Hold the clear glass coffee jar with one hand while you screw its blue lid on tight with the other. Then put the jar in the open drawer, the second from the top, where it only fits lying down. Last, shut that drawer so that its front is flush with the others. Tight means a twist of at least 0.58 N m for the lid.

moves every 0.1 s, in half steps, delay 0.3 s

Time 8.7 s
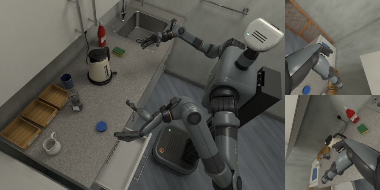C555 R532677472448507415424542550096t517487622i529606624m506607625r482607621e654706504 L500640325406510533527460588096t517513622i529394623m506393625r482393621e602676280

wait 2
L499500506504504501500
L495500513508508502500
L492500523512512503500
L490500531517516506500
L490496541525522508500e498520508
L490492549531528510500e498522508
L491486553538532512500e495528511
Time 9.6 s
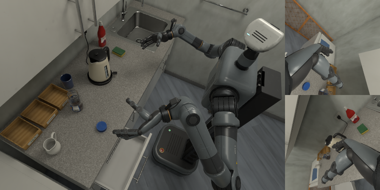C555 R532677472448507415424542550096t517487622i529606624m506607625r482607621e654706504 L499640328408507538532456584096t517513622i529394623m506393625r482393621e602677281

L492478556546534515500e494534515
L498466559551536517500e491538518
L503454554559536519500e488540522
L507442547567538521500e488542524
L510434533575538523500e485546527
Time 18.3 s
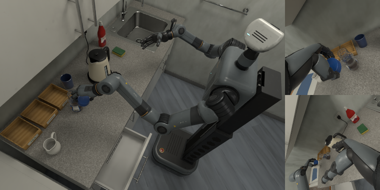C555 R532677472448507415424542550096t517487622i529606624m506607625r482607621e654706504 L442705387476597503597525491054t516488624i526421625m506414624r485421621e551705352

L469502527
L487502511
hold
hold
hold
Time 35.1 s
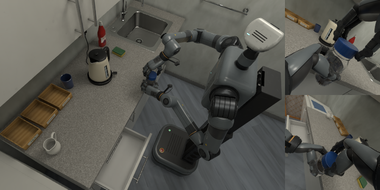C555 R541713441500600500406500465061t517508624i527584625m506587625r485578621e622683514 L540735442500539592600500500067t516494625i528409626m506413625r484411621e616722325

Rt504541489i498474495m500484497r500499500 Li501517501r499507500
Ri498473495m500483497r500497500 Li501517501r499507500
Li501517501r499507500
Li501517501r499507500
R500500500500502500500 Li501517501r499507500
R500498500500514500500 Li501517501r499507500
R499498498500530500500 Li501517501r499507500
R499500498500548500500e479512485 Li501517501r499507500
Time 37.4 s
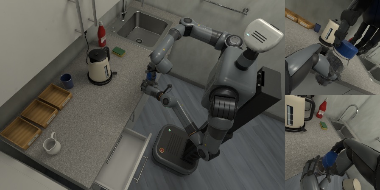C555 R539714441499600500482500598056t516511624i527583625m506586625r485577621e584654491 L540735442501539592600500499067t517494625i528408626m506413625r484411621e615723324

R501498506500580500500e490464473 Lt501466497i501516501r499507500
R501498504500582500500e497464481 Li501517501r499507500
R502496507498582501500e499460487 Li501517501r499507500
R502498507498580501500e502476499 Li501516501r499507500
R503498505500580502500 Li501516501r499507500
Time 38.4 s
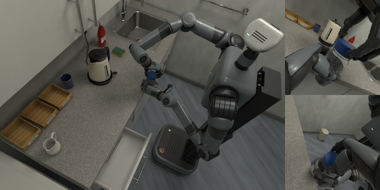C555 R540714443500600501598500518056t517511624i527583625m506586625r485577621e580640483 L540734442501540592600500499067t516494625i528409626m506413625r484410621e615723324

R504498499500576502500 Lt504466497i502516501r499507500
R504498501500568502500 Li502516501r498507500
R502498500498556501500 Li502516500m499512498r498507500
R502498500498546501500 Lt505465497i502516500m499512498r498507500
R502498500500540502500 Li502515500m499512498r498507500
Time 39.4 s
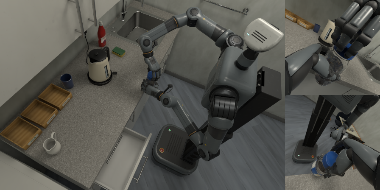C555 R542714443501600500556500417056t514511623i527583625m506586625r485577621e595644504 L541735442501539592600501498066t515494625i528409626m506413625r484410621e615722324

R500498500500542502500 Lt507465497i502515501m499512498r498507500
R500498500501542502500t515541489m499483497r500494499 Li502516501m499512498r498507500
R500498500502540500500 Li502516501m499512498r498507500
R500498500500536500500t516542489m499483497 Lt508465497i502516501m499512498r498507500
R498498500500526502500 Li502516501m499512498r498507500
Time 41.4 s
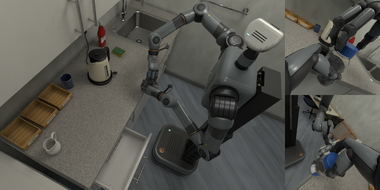C555 R542714442500600500503500400071t514504623i527590625m506593625r484585622e606641513 L540735442500539592600500500066t519493626i528408626m506413625r484411621e616722324

Rm500498499 Li502517501m499512498
Rt500501501m500496500 Li502517501m499512498r500502500
R502496500 Lt503466496i502516501m499512498r500504500
R502486500 Li502516501m499512498
R500472500 Li502516501m499512498
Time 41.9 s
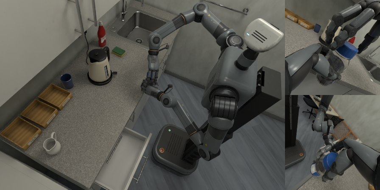C555 R542714442500600500502500400096t516491623i529603625m506605624r482602621e606641513 L540735442500539592600500500066t517493625i528408626m506412625r484411621e616722325

R502452500 Li502516501m499512498
R503438505500496500500 L500498498i502516501m499512498r500503500
R508444516500488500500 L505498487496500501500i502516501m499512498
R515460531500480498500 L511496472491502502500i502516501m499512498
R520478544500474498500 L520494451487504503500i502516501m499512498
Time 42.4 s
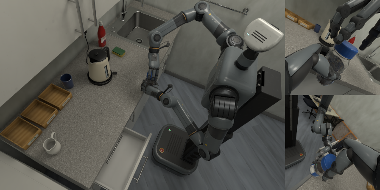C555 R542708442500600500503500400093t517492623i529602625m506602625r482602621e607639514 L540735442500539592600500500066t517493625i528408626m506412625r484411621e616722325

R522492551500468500500 L526494430483504504500i502516501m499512498
R526500554500466500500 L526498418476504504500i502516501m499512498
R526500554500464498500 L523502417474506506500i502516501m499512498
R526500554500466498500e509494504 L513510421471508507500i502516501m499512498e478438422
R524500553500466498500 L502518426468508506500i502516501m499512498
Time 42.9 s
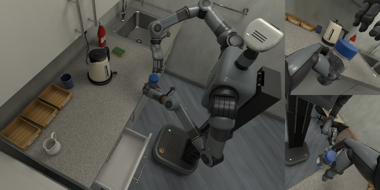C555 R546699452500600500522500403093t517492623i529602625m506602625r482602621e612636515 L544734431501548588600502498066t517493625i528408626m506412625r484411621e616717314

R523500555502466499500 L497524429468508506500i502516501m499512498
R523500555502466499500 L494528431467508508500i502516501m499512498
R525500556500464500500 L494528431465508508500i502516501m499512498
R525500556500464500500 L496526431465506508500i502516501m499512498e470444462
R524500551500468498500 L496526433467506508500i502516501m499512498
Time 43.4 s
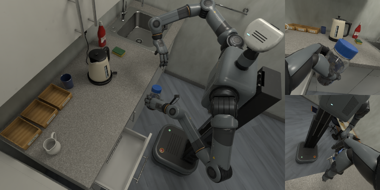C555 R552699464500600500550500413093t517492623i529602625m506602625r482602621e615636517 L547738412503568573599506491066t517493625i528408626m506412625r484411621e612701294

R522500545502472499500 L494528433468508506500i502516501m499512498
R517500533502478499500 L496528433466508506500i502516501m499512498
R509500521500486500500 L495526435468508506500t503466496i502516501m499512498
R505500512500494500500 L495528435467508508500i502516501m499512498
L491530436467506508500i502516501m499512498e478464488
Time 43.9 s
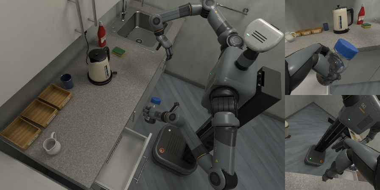C555 R559699480500600500576500435093t517492623i529602625m506602625r482602621e618636518 L546748391501589546598509481066t517493625i528408626m506412625r484411621e605687285

L481534436468506506500i502516501m499512498
L470538439468508506500i502516501m499512498
L457546442468508506500i502516501m499512498
L447548446469506507500i502516501m499512498
L444548445471506507500t502466496i502516501m499512498r500503500e468512511
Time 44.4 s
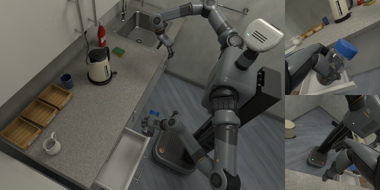C555 R561699483500600500580500440093t517492623i529602625m506602625r482602621e619636519 L543755375497598520596509473066t517493625i528408626m506412625r484411621e600677281

L446548445471506507500i502516501m499512498r500503500e470516513
L446548445469506507500i502516501m499512498r500503500e469520515
L447548448470506505500i502516501m499512498e473526516
L447546450472506505500i502516501m499512498r500503500e477528517
L454542454476506506500i502516501m499512498r500503500e479526518
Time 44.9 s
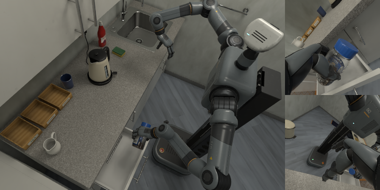C555 R561699483500600500580500440093t517492623i529602625m506602625r482602621e619635519 L528770356490599489593505464066t517493625i528408626m506412625r484411621e592679283

L467530467482504506500i503516501m499512498r500503500
L479518478487504503500i503516501m499512498r500503500
L490506489i503516501m499512498r500503500
Li503516501m499512498r500503500
Li503516501m499512498r500503500
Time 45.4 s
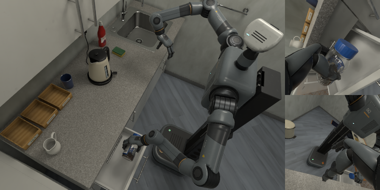C555 R561699483500600500580500440093t517492623i529602625m506602625r482602621e619635519 L515783343484593467591501459066t517493625i528408626m506412625r484411621e586686287

Li503516501m499512498r500503500
Li503516501m499512498r500503500
Li503516501m499512498r500503500
Li503516501m499512498r500503500
Li503516501m499512498r500503500
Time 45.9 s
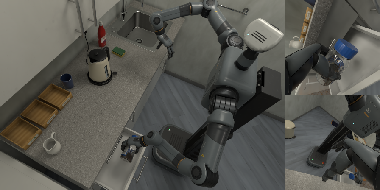C555 R561699483500600500580500440093t517492623i529602625m506602625r482602621e619635519 L514784341483592464591500458066t517493625i528408626m506412625r484411621e586687288

Li503516501m499512498r500503500
Li503516501m499512498r500503500
Li503516501m499512498r500503500
Li503516501m499512498r500503500
Li503516501m499512498r500503500
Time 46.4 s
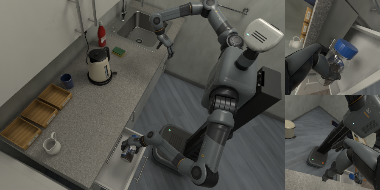C555 R561699483500600500580500440093t517492623i529602625m506602625r482602621e619635519 L514784341484592464591500458066t517493625i528408626m506412625r484411621e586687288

Li503516501m499512498r500503500
L500500502i503516501m499512498r500503500
L501510502t501466496i503516501m499512498r500503500
L501524504i503516501m499512498r500503500
L499542506i503516501m499512498r500503500
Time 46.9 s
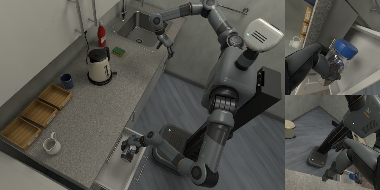C555 R561699483500600500580500440093t517492623i529602625m506602625r482602621e619635519 L514784341484592464591500458066t517493625i528408626m506412625r484411621e586687288

L498556510498500501500i503516501m499513499r500504500
L498564510i503516501m499513499r500504500
L498566510i503516501m499513498r500504500
L494564509i503516501m498513498r500504500e497542538
L494562509t502466496i503516501m498513498r500504500e494540540
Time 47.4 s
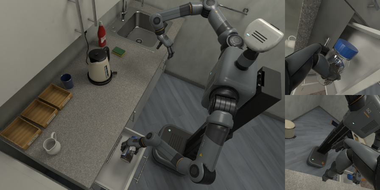C555 R561699483500600500580500440093t517492623i529602625m506602625r482602621e619635519 L513793342483592464591500458066t516493625i528408626m506412625r484411621e587694292

L492560508i503516501m498513498r500504500e496538540
L492556506i503516501m498513498r499504500e496536540
L493546504i503516501m498513498r499504500e496528534
L495536503t503466496i503516501m498513498r499504500
L498526501i503516501m498513498r499504500
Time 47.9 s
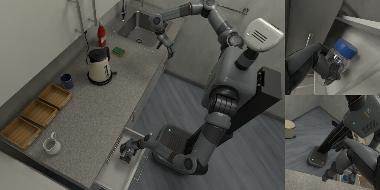C555 R561699483500600500580500440093t517492623i529602625m506602625r482602621e619635519 L511809344483591463591500458066t516493625i528408626m506412625r484411621e586707303

L500518502i503516501m498513498r499504500
L500512502i503516501m498513498r499503500
L498506500i503516501m498513498r499503500
L500502500i503516501m498512498r499503501
Li503516501m498512498r499503501
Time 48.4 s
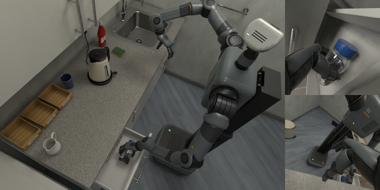C555 R561699483500600500580500440093t517492623i529602625m506602625r482602621e619635519 L510821345483592463591500458066t516493625i528408626m506412625r484411621e586713311

Li503516501m498512498r499504500
L500502500500502500500i503516501m498512498r499505500
Li503516501m498512498r499505500
L500502500500500500500i503516501m498512499r499504500
Lt501478499i501510501m499508499r500502500
L500502498t500495500i501502500m500502500r500501500
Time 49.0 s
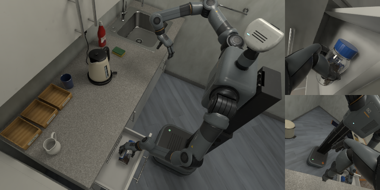C555 R561699483500600500580500440093t517492623i529602625m506602625r482602621e619635519 L510822345483591463591500458066t516493625i528408626m506412625r484411621e585713311

L500500498t500501500i500499500m500499500r500499500
Lt500501500i500499500m500498500r500498500
Lt500501501i500498501m500498500r500497500
R500500500 Lt500501501i500498501m500497500r500497500
L500498500t500507499i500497500m500492500r499492500
Lt501510498i501494499m500489500r499490500
L500498500t501512497i501493498
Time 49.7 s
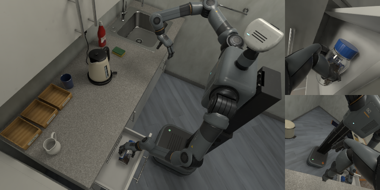C555 R561699483500600500580500440093t517492623i529602625m506602625r482602621e619635519 L510822345483591463591500458072t516497625i528405626m506410625r483409621e585713311

L500486500t501508498i501495499
L502470499t500502500i500501500
L505446495t500498501i500502501
L509426496t500499500i500501500m500499499r500499500
L510416494i500499500m500499500e499446444
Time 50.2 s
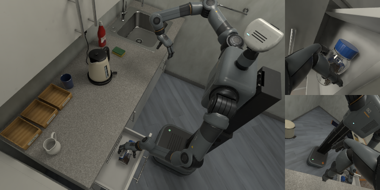C555 R561699483500600500580500440093t517492623i529602625m506602625r482602621e619635519 L510820345483591463591500458095t517510623i529396624m506399625r483399621e586712310

L512414493t500501500i500498500m500497500r500497500e497442446
L521416489502500500500t500501500r500498500e507440448
L531428483505498503500t500502500i500499500m500498500r500498500e520442451
L547450475512498509500
L564472466519496513500t500502499i500497499m500499500r500498500
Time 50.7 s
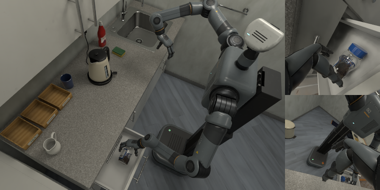C555 R561699483500600500580500440093t517492623i529602625m506602625r482602621e619635519 L512803344483591464590500457095t517509623i529398625m506398625r482398621e587701297

L576490459525496516500m500499500r500499500
L583500455526496519500m500498500r500499500e586472476
L589506450528496519500t500501500m500499500e573468481
L591506450528496519500t500501500i500499500m500499500r500499500e551464484
L588510454528496519500e530470489
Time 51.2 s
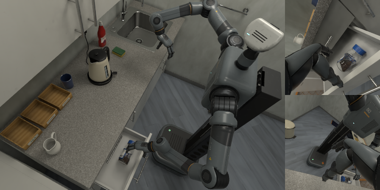C555 R561699483500600500580500440093t517492623i529602625m506602625r482602621e619635519 L526789337475594476591514460096t517511622i529395624m506395625r482394621e600688286

L580518460527496517500m500499500r500499500
L566536467523498514500
L547556477520498511500
L526574488516498510500
L511574497511500507500
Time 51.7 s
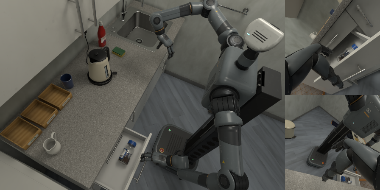C555 R561699483500600500580500440093t517492623i529602625m506602625r482602621e619635519 L548791326459591497588539471096t517512622i529396624m506394625r482393621e612681282

L504546501506500501500
hold
hold
hold
hold
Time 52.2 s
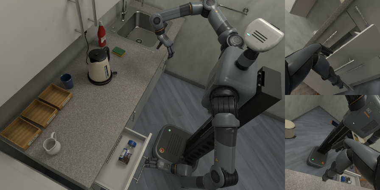C555 R561699483500600500580500440093t517492623i529602625m506602625r482602621e619635519 L554807323451587509584549478096t517512622i529396624m506393625r482393621e612695290

R500506500e499502498 Le503500497
R500514500e499510498 L500498500e504502493
R500520500e500522500 Le503502486
R500526500e500528500 Le504504484
R500532500e500534500 L499498498e502504484
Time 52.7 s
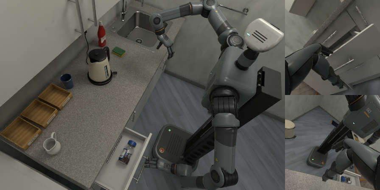C555 R561699483500600500580500440093t517492623i529602625m506602625r482602621e619635519 L554807323452587508585549478096t517512622i529396624m506393625r482393621e612695289

R500536500e500536500 Le502504484
R500538500e500538500 Le502506484
R500538500e500538500 Le502506484
R500536500e500538500 L500500500e499506485
R500534500e500536500 Le499506487
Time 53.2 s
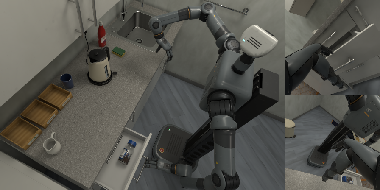C555 R561707483500600500580500440093t517492623i529602625m506602625r482602621e618643519 L554806323452587508585548478096t517512622i529396624m506393625r482393621e613696285

R500528500e500530500 Le499506489
R500522500e500522500 L500502500e499506494
R500514500e500514500 Le499504496
R502508500
hold
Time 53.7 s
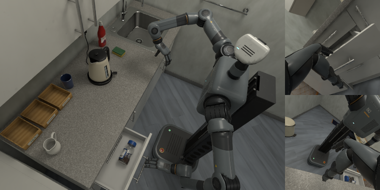C555 R561717483500600500580500440093t517492623i529602625m506602625r482602621e618653518 L554807323452588508585548478096t517512622i529396624m506393625r482393621e613697281

hold
hold
L502536499503498503500
L504566499507498506500
L504560501507500506500
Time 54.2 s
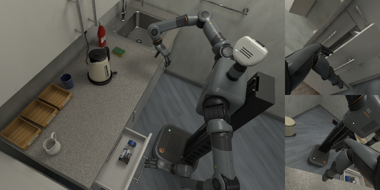C555 R561719483500600500580500440093t517492623i529602625m506602625r482602621e619655519 L554807323452587508585548478096t517512622i529396624m506393625r482393621e613697281

L502536499503500503500
L502518500
L500506500500500498500
L500500500
hold
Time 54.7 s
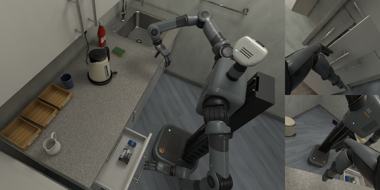C555 R561719483500600500580500440093t517492623i529602625m506602625r482602621e619655519 L554818322449585512583553480096t517512622i529396624m506393625r482393621e613709286

hold
hold
L493500502
L486500507
L472500514
L458500519
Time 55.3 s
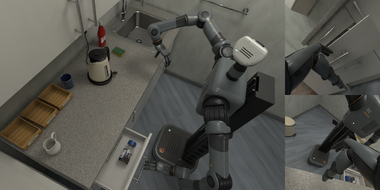C555 R561719483500600500580500440093t517492623i529602625m506602625r482602621e619655519 L554819322449585512583552480096t517512622i529396624m506393625r482393621e613709286

L444500525
L437500530
L428498534i501495498
L421500536i501493498
R496502501 L421500536i501492497
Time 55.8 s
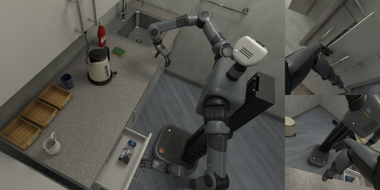C555 R561719483500600500580500440093t517492623i529602625m506602625r482602621e619655519 L547819326449585512583552480096t517512622i529396624m506393625r482393621e610711287

R498502501 L421500538i501491497
R500500500 L423500537i501491497
L425498535i501491497
L423498535
L425498535
